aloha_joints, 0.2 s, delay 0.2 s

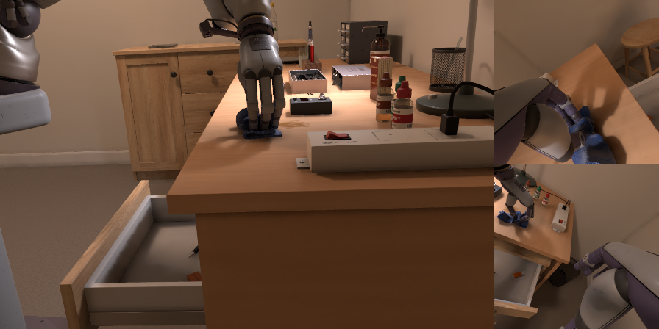R joints -44 37 108 -58 20 55, 477 137 960, 0 0 -100, 80 60 0, 106, tips 16 -12 136, 28 115 137, 5 116 138, -18 116 134. L joints 45 39 97 -125 -28 59, 520 516 769, 3 -1 -100, -92 40 -3, 4, tips 18 -45 133, 24 -66 137, 6 -66 136, -13 -65 134. Camera 1140 126 942, -81 48 -32, 52 85 -5
[0.791, 0.676, 1.685, -2.185, -0.489, 1.032, 0.04, 0.018, -0.045, 0.133, 0.024, -0.066, 0.137, 0.006, -0.066, 0.136, -0.013, -0.065, 0.134, -0.771, 0.650, 1.884, -1.012, 0.344, 0.955, 1.00, 0.016, -0.012, 0.136, 0.028, 0.115, 0.137, 0.005, 0.116, 0.138, -0.018, 0.116, 0.134]

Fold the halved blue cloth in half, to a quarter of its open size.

[0.789, 0.684, 1.679, -2.189, -0.489, 1.037, 0.00, 0.020, -0.068, 0.123, 0.023, -0.048, 0.131, 0.005, -0.057, 0.133, -0.013, -0.062, 0.134, -0.771, 0.650, 1.883, -1.011, 0.344, 0.954, 1.00, 0.016, -0.012, 0.136, 0.028, 0.115, 0.137, 0.005, 0.116, 0.138, -0.018, 0.116, 0.134]
